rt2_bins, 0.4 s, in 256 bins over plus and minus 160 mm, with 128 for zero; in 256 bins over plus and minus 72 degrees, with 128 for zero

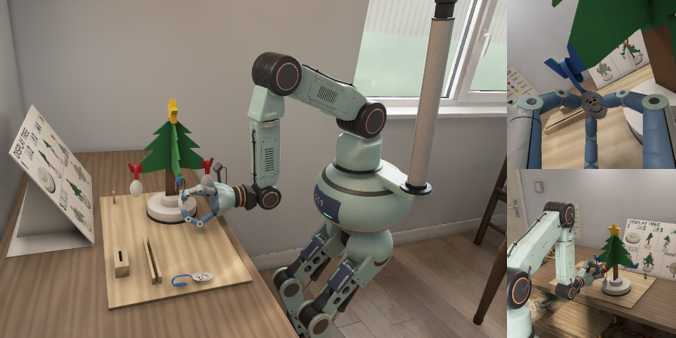R 560 30 875, 100 -7 -2, -6 -50 -86, 34, tips 0 -24 132, 22 12 132, -22 12 132. Base. Camera 799 916 1372, -42 -82 -39, -90 42 9

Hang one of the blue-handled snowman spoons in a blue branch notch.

0 127 127 128 128 128 128 191 128 125 129 136 131 131 121 129 130 128 128 128
